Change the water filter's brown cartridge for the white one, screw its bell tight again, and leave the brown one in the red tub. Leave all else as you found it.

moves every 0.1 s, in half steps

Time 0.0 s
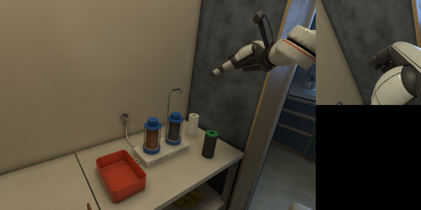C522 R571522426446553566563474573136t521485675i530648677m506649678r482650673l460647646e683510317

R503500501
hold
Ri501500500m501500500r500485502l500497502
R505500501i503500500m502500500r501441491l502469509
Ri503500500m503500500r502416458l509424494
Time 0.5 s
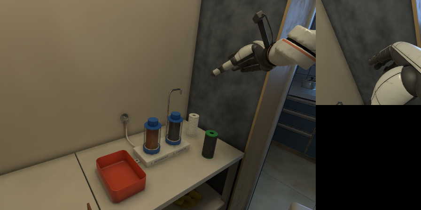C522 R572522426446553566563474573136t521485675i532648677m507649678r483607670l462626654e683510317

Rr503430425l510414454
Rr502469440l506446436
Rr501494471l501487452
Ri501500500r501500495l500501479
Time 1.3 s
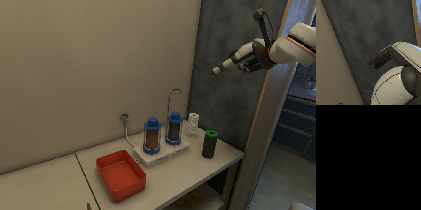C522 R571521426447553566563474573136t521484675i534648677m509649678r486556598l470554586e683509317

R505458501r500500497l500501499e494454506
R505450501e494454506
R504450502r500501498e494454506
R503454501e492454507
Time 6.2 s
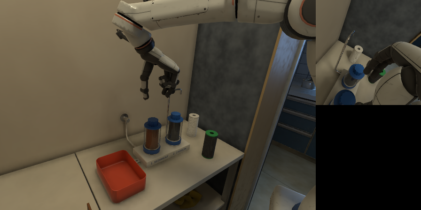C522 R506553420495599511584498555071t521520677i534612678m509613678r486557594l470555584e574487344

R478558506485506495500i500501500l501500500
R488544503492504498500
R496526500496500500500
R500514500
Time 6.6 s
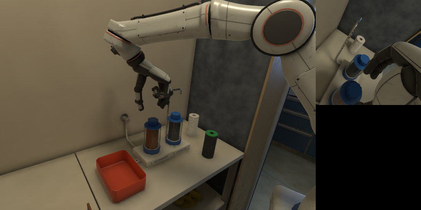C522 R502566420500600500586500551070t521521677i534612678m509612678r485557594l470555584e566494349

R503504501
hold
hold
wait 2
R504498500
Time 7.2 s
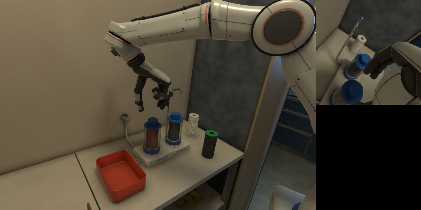C522 R502567420500600500586500552070t521521677i534612678m509612678r485557594l470555584e566493349

R506496499
hold
hold
hold
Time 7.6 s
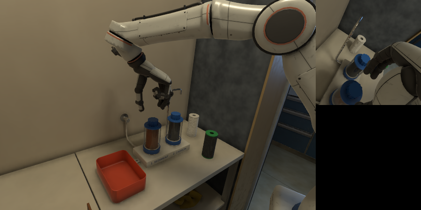C522 R502567420500600500586500552070t521521677i534612678m509612678r485557594l470555584e567493349

R503504501500504500500t500505500i500495500m500495500
R504506502500508500500
R504512502500514500500t500501500i500499500m501500500
R507518503500520500500t501511499i499495500m500495499r500500498l500500499
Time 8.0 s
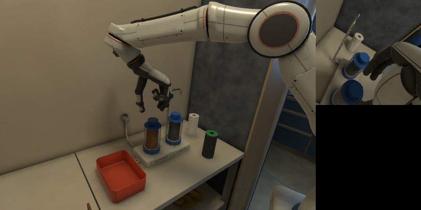C522 R502569421500600500590500545063t521524677i534609678m509609678r485557594l470555584e565495350

R508526505500526500500t500501500i500498500m500499500r501500500l500500501
R508528505500530500500t500509499i500495499m500495499r500500499l500500499
R506530506500530500500t499496500i500501500m500501500r500500501l500500501
R506532506500530500500
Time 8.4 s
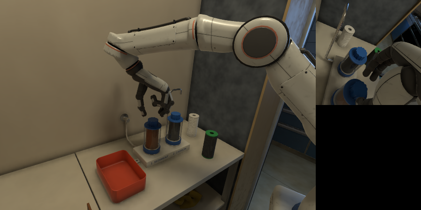C522 R503576422500600500597500524054t521529676i533605678m509605677r486557593l469555584e561500355

R508532505500530500500m500502501
R507530503500526500500l501500500
R505524501498520501500
R503520501498516501500
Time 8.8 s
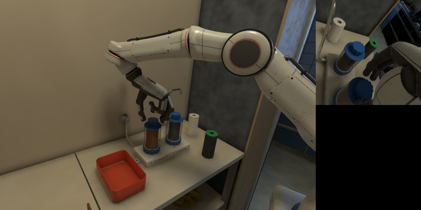C522 R504582423500600500600500505059t521526676i533606678m509607678r486557594l470555585e558506359

R503514501500510500500
R503508501500504500500
R503502498500502500500
hold
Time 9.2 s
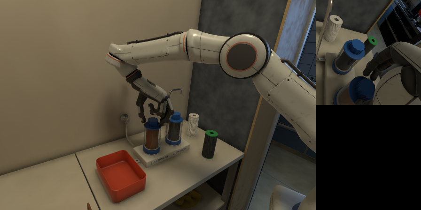C522 R504584423500600500600500501059t521526676i533606678m509607678r486557594l470555585e557508360

hold
R503498501
Rt500503500i500497500m500497500
Rt500508500i500492500m500491500
R502498499t500512500i500488500m500488500
Rt500511500i500488500m500487500
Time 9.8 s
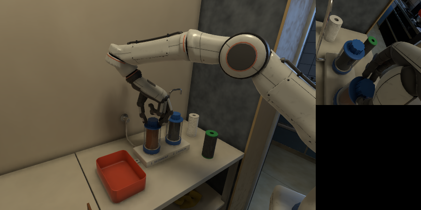C522 R504584423500600500600500501044t521534676i533599678m509599678r486557594l470555585e557508360

Rt500510500i500488500m500488500
Rt501508498i500497499m500496498r500500499l500500499
Rt503526492i498491496m499489494r500500496l500500497
Rt504542484i497484493m499482490l501501496
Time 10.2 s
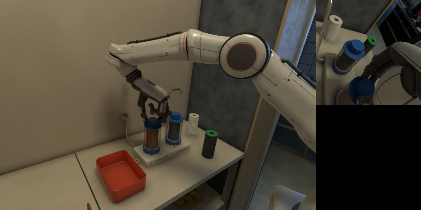C522 R504584423500600500600500502036t521537676i533593678m509595678r486557593l470555583e557508360

R503498501500498500500t504542484i498482494m499480491r500500496l501501496
R504496500500492500500t504543484i498478493m499477491r500500496l501501496
R504496500500484500500r500500496
R504498500501474502500r500501496l501501497
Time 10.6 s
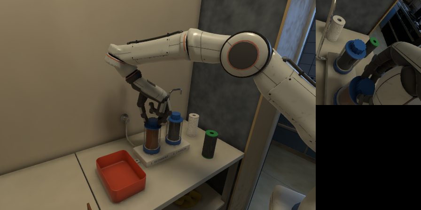C522 R504584423500600500600500507034t523538676i534593677m508594678r486557587l470557578e557507359

R504498500500462500500m500478491r500501496l500501497
R504498500500440500500
R504498502500422500500t497543483m501480491r500501496l500501497
R504496502503408501500
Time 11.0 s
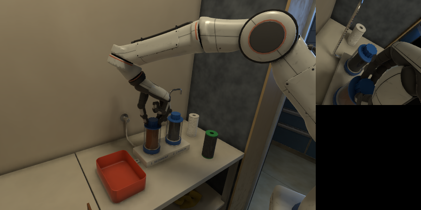C522 R504584422500600499588501547033t527538676i535592677m508592677r486558583l470558575e565496352

R504498502503406501500
R505498501501404502500t498543484i496481494r499502498l500501498
R507498500500404500500
R507498500503404501500
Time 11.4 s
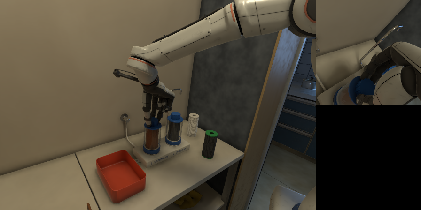C522 R504584422500600499536501593034t523537676i535591677m508593678r486560580l469559572e581482342

R509498499501404502500
R509498499501408502500
R510500501501422502500
R510500501499436503500t499544483r500501499
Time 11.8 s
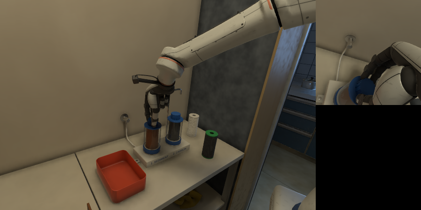C522 R504583422501600500469501595034t523538676i535591677m508593678r486560580l469559572e595476337

R508500502499448503500
R508500502501456502500
R508500502500460500500
R508500502498462501500
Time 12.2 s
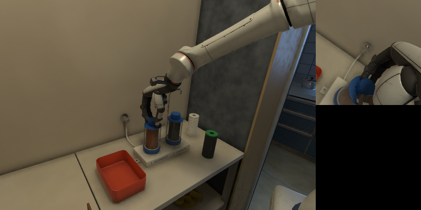C522 R504583422501600500438500578033t523538676i535592677m509594678r486561579l469559572e599475337

R508500502498464501500
R508500505498466501500
R508500505498466501500
R507500503498464501500
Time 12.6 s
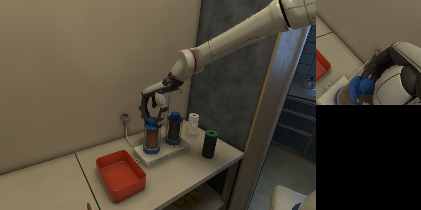C522 R504583422500600500419500559033t523538676i535592677m509594678r486561579l469559572e599476339

R507500503498460501500
R507498503498454501500
R505498504500450500500
R505498504498442501500
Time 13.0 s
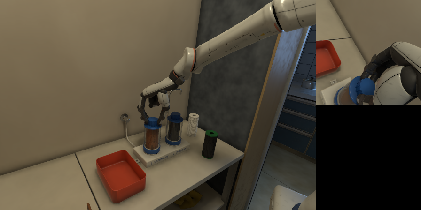C522 R504583422500600501404500530034t522538676i535592677m509594678r486561579l469559572e598477344

R505498504498434501500
R504498507498426501500
R504496507498418501500
R501496506498412501500
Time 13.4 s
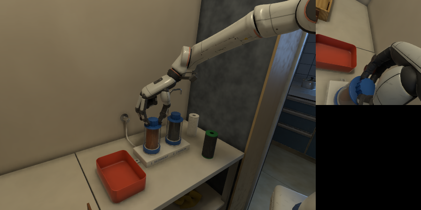C522 R504583422500600501401500483034t522538676i535592677m509595678r486561579l469559572e592483356

R501496506497408499500
R501496506497408499500
R501496506497412499500
R499496505499424498500
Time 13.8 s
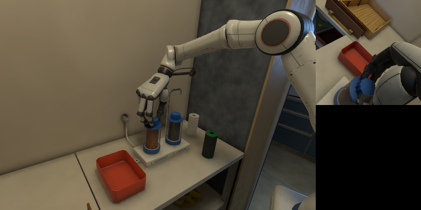C522 R505584422499600500434500425034t522539676i535592678m509595678r486561579l469559572e580497371

R498496504499444498500t500542484i496480493m500477491
R498496504499466498500
hold
R499496503
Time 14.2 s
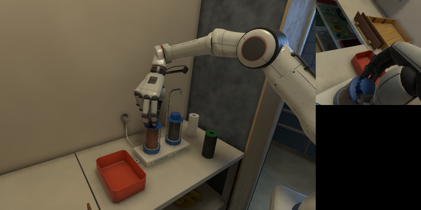C522 R505584423500600500466500406034t521539676i535592678m509595678r486561579l469559572e574504375

R499496503500500500500
hold
R502498499
hold
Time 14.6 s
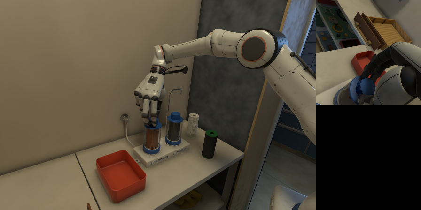C522 R505584422500600500466500406033t520539676i535592677m509595678r486561579l469559572e574504375

hold
hold
Rt504542484i495480493m499476490
R502498499
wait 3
R502498499
hold
hold
Rt506542484r500501500
Rt504532489i497485495m499481493l499500500
R498496501t501511498i499495499m500493498r501500500
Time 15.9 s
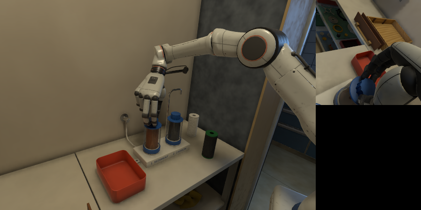C522 R505584422500600500466500406034t519539676i534592677m509596678r486561579l469559572e575504375

R497496502500502500500t500499500i500501500m500501500
R497496502502506499500i500501500
R498496501502510499500t499499500i499501500m500502500r499500500l501500500
R500498500501520502500t499498500i499501500m500501500
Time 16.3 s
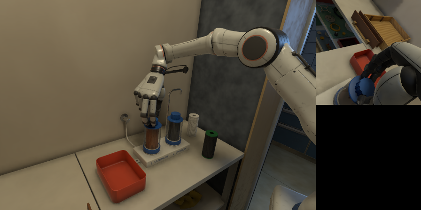C522 R504583423501600500460500408039t520536676i535595678m509598678r486561579l468559572e575504375

R502498499501536502500t499494500i499504500m500505500r499499502l501500502
R502498499500558500500t501490500i499511500m500509500r500498506l501497504
R502496499500578500500t501493500i499511499m500506499r500498505l501497508
R503496498501588502500i499506499r500498509l501499504
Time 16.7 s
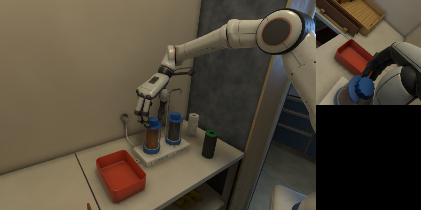C522 R504583423502600499422501437057t520528676i534606678m509606678r486559585l469556578e582494369

R502496496504590502500t501500500i500501500l502497504
R503498498504590502500i500498500r500499506l501498504
R503498498504590502500l501498504
R503498498504582502500i500499500r500500503
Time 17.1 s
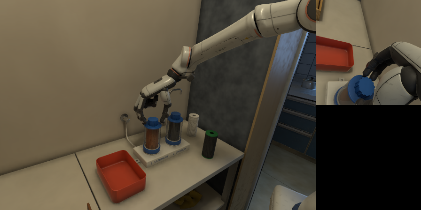C522 R504584423501600499400501492056t521528676i534605677m509605678r486557592l470554582e593482354

R502496496503570501500l500501502
R502498496503560501500
R502498496504552500500
R502498496503546498500l500501501
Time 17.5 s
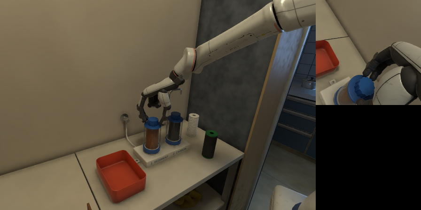C522 R505583423500600499410501543056t521528676i534605678m509605678r486557594l470555584e598477344

R501498497502542499500
R502498499502538499500
R502498499503536498500
R502498499503534498500
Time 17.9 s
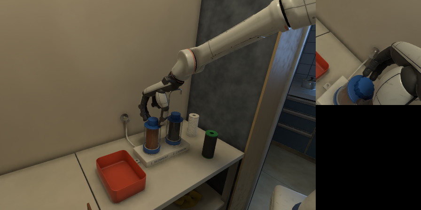C522 R505583423500600499424501564056t521528676i534605678m509605678r486557594l469556585e600476339

R502500499502534499500
R502500499502534499500
R502498499502538499500
R502498499502540499500
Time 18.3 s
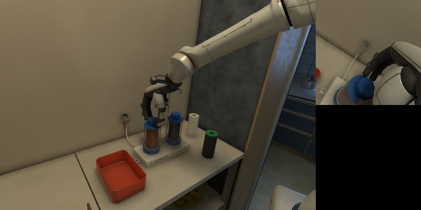C522 R504583423499600499447500585056t521528676i534605678m509605678r486557594l469556585e599475337

R502498499501548497500
R503498501502556496500
R501498502502564496500
R501498502502578496500
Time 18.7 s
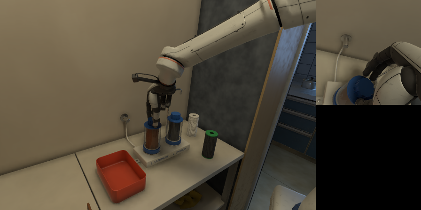C522 R504583423499600499489501599056t521528676i534605678m509605678r486557594l469556585e594477337

R500498500501590497500
R500500500501596497500
R502500499500594496500
R502500499500594496500
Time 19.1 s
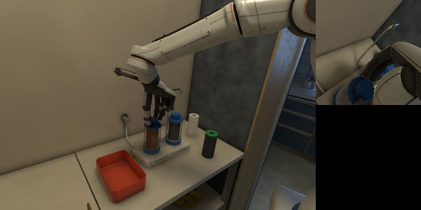C522 R504583423499600500549501587056t521528676i534605678m509605678r486557594l469556585e579484343

R501500497500596496500
R501502497498594497500
R502502499499590498500
R502502499499580498500
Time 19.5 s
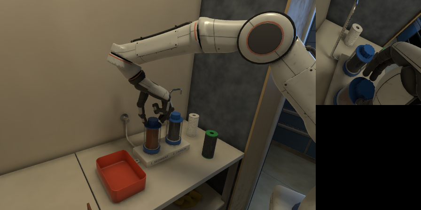C522 R504583423499600501596500527056t521528676i534605678m509605678r486557594l469556585e563498354

R502502499497564499500
R502502499497542499500
hold
hold
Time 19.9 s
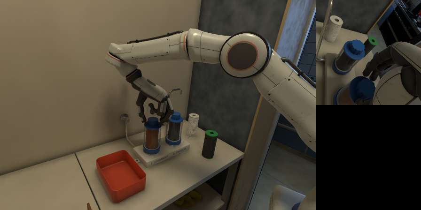C522 R504583423500600500600500502056t521528676i534605678m509605678r486557594l469556585e557508360

hold
Rm500499500
R502498499500502500500t500506500i500494500m500493500
Rt500511500i500489500m500488500
Rt500511500i500489500m500488500
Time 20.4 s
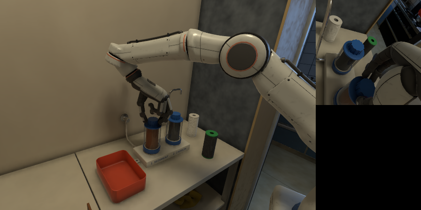C522 R504583423500600500600500501045t521533676i534599678m509599678r486557594l469556585e557508360

Rt500509500i500489500m500488500
Rt501500500i500501500m499499499
Rt501510497i499499499m499496497r500500497l501500497
Rt502520494i499495497m499492495r500500496l501501496
R503498501500498500500t502523494i499491498m500489496r500500496
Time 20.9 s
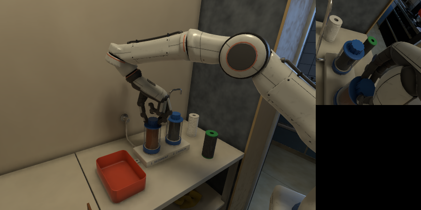C522 R504583423500600500600500501037t521537676i533594677m509595677r486557591l470556582e557508360

R504498500500486500500t502523494i499490498m500487496r500500496l501501496
R504498500500472500500r500500496
R504496500500448500500t501523494r500500496l500501497
R504498500500424500500m499489496r500501496l500501497
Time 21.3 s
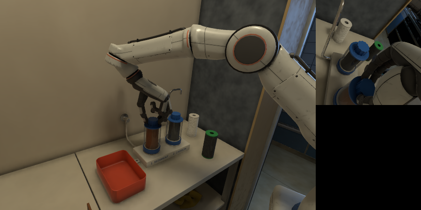C522 R504583423500600500597500523035t522537676i534592677m509594677r486557586l470557578e560502356

R504498500501412502500
R505498501501410502500r499501496l500501497
R507498500501408502500
R507498500501406502500r499501497l500501497
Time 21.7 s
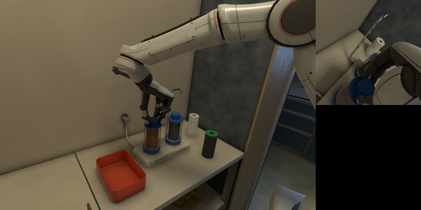C522 R504583423500600499561500579035t522536676i534592677m508594677r486558582l469559574e574487345

R507498500501402502500
R507498500501404502500t499524494r500502498
R507500500501406502500
R507500500501414502500
